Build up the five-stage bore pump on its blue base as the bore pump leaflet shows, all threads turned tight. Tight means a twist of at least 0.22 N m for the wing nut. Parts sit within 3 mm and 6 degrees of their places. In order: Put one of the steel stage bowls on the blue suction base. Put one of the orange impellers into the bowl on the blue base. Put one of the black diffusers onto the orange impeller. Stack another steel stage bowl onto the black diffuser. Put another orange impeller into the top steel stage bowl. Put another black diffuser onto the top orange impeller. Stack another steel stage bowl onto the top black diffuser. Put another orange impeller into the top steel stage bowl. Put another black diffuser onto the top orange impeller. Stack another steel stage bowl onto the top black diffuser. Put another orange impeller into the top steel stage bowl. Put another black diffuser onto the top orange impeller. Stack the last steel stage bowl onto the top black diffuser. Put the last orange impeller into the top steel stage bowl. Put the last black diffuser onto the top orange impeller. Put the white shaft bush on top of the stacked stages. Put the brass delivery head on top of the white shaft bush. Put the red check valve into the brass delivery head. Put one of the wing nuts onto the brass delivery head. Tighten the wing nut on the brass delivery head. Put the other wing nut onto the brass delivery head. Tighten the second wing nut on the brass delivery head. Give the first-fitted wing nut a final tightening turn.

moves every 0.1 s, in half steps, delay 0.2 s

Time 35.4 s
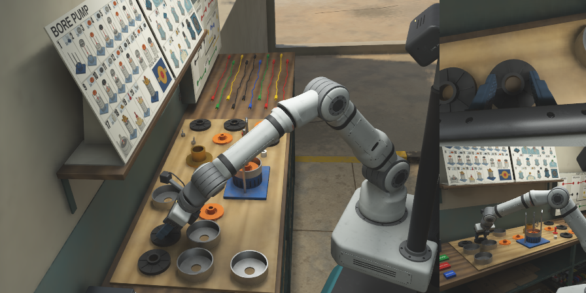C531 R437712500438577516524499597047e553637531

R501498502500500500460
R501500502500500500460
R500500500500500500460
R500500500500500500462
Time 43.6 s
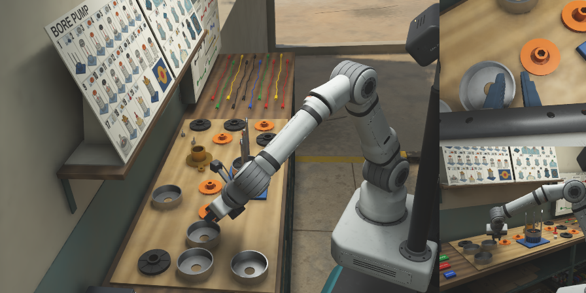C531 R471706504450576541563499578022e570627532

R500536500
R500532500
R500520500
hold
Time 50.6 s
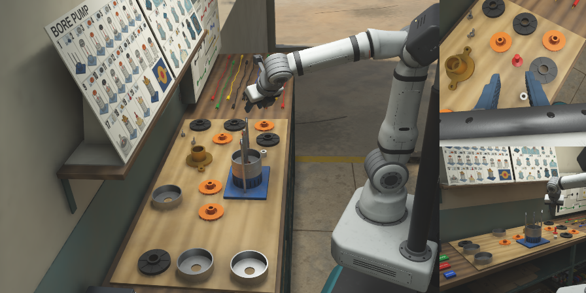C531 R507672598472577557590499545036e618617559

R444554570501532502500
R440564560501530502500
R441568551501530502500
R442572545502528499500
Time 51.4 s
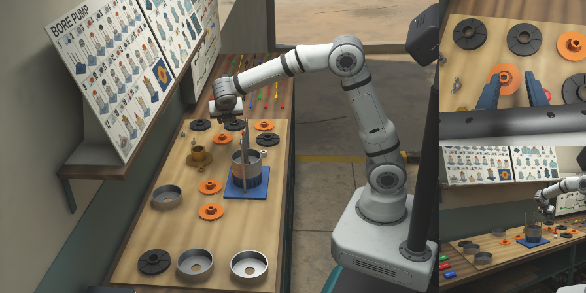C531 R484698624499577564600498503036e573622566

R490540516500502500500
R499520506
hold
R500500500
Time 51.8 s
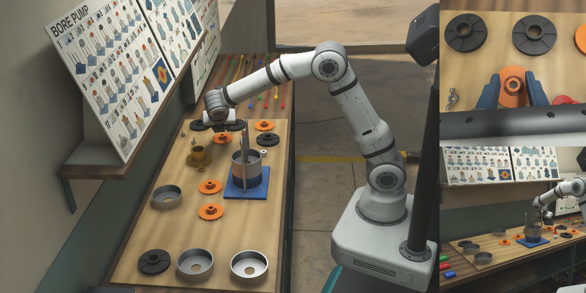C531 R480708629502577564600499498036e563627570

hold
R500502500
R500510500500502500500
R500520500
R500524500500502500500
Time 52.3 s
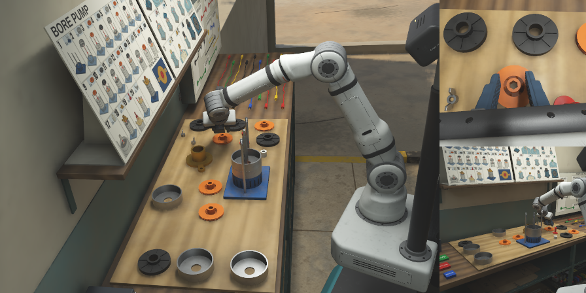C531 R480708629502577564600499498036e562627570

R502520499500500500464
R502512499
hold
R500500500
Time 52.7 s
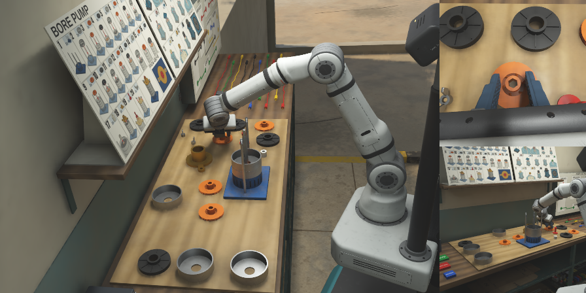C531 R480713629503576564600499497036e561628570

hold
hold
R500496500
R500478497
R502458493
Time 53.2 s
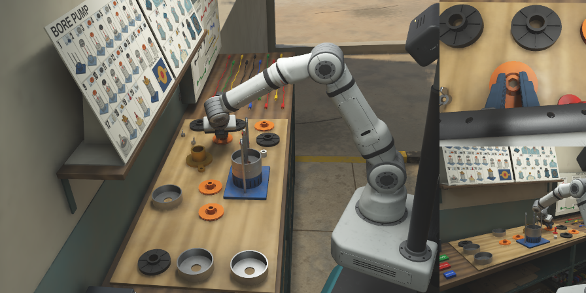C531 R480713629503577564600499497018e560629571

R505436478500490500500
R509422461500480500500
R512410446500468500500
R514408439500460500500
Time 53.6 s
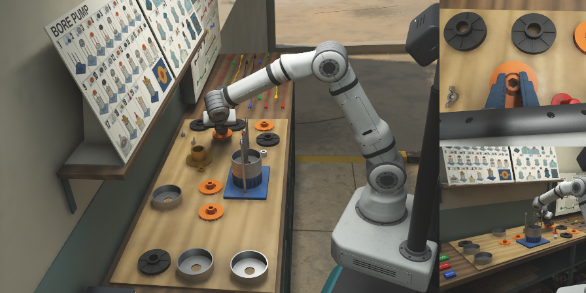C531 R480706627501577564600499500018e564626569

R515408436500452500500
R515408433500446500500
R515412430500442500500
R516416428498440501500
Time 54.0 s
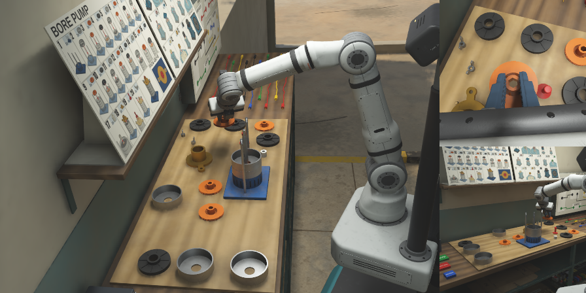C531 R483687614483576562596499528018e582619563

R516420419498440501500
R518426412500438500500
R522438404500438500500
R524450397500440500500
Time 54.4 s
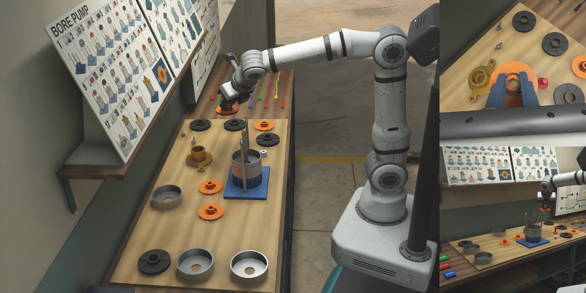C531 R486669599458576549576499565018e603616560

R526470390499444498500
R527490387499450498500
R526504393499458498500
R524512403499466498500
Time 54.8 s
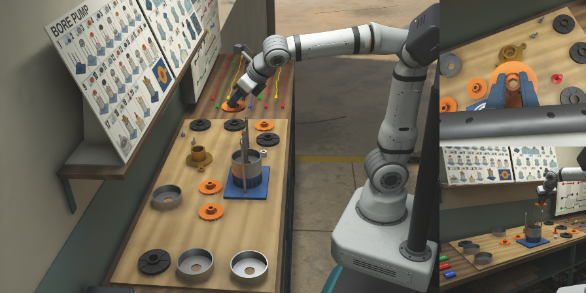C531 R491658577442576528542498591018e619617559

R517520429497478500500
R510524458497488500500
R503518482
hold
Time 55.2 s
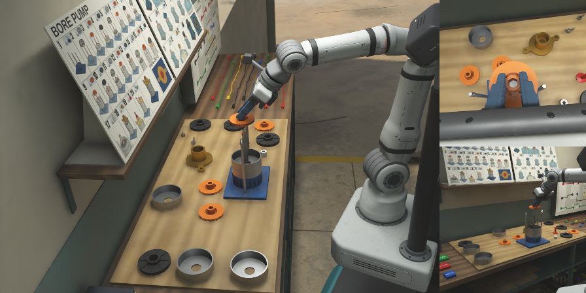C531 R496660558437577513518499598018e626618561

hold
hold
R500512500
R500526500
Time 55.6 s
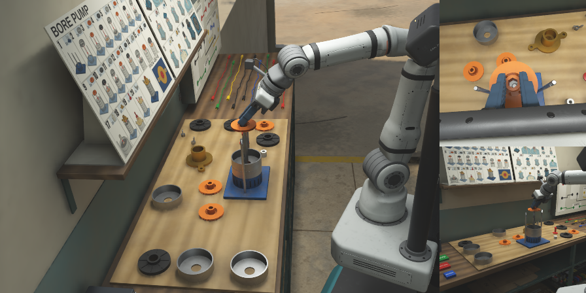C531 R497662555437577511516500599018e626618562

R500534500
R500536500
R500540500502500499500
R500540500
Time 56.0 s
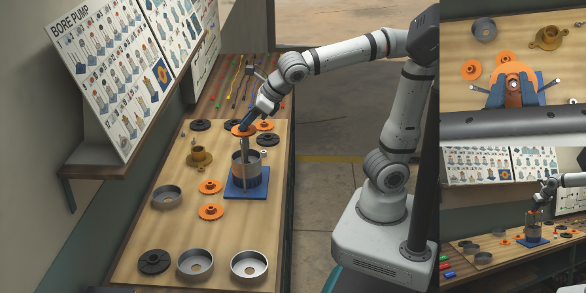C531 R497667555437577511516500599018e626618562

R500540500500500497500
R499550498
R497558500
R499560498
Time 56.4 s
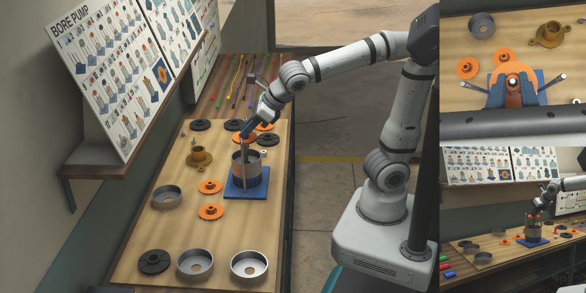C531 R497674555436576511516499599018e626618562

R499566498
R499572498
R499576498
R499574498
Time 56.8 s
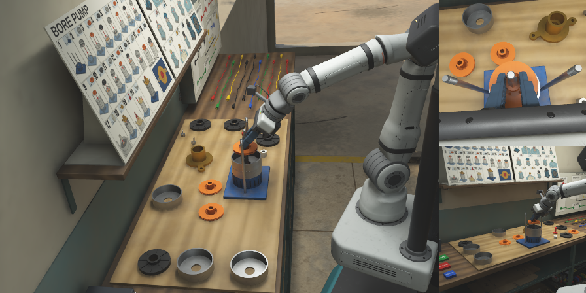C531 R497683555436576511516499599018e624618562

R497568500498500494500
R497558500
R497542500499500493500
hold
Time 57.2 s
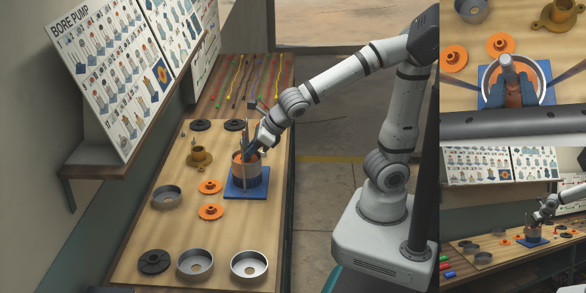C531 R497694555437577511516499599018e621617561

hold
R499514498500500497500
R500504500500500500512
R500500500
hold
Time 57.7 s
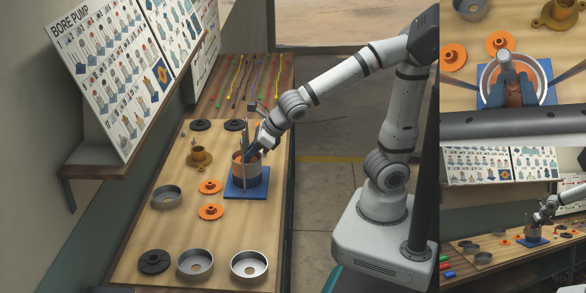C531 R497694555437577511516499599018e620617561

hold
hold
hold
hold
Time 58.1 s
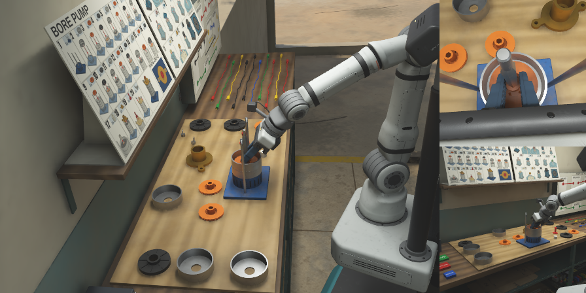C531 R497694555437577511516499599018e621617561

hold
R502496499
R513482497
R528466493
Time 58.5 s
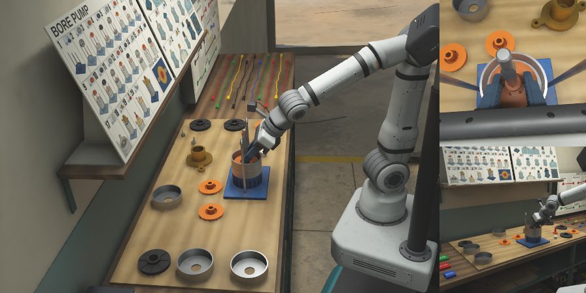C531 R497694555437577511516499599030e621617561

R542450481
R545444466
R534452438
R519466409500502500517
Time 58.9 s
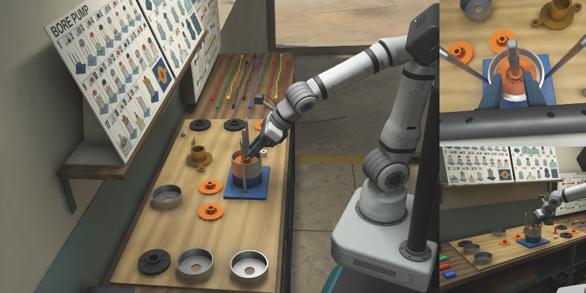C531 R503686552437577511516499599030e628618563

R499486392
R485498391500502500500
R466510393
R453516399499502498500
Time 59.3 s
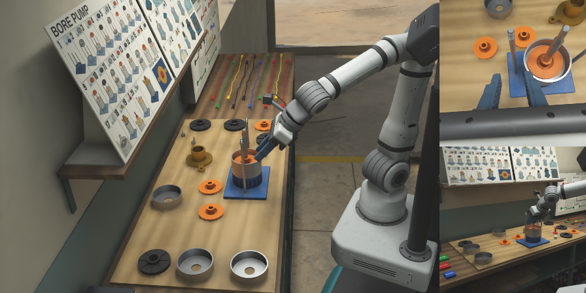C531 R506680534437576512517499599037e627618568

R439520407
R427522415500502500500
R419524424
R414524431498502501500
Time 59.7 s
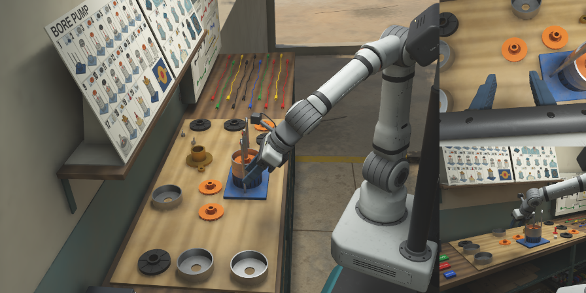C531 R495683513437577513519499598047e608616560

R409524440498502501500
R406526443500502500500
R404528447500502500500
R404526447498502501500
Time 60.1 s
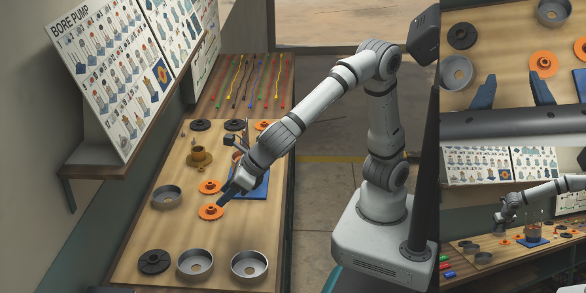C531 R477688499438577514521499598047e589619545

R404526447498502501500
R404528447
R404530450500502503500
R405532451
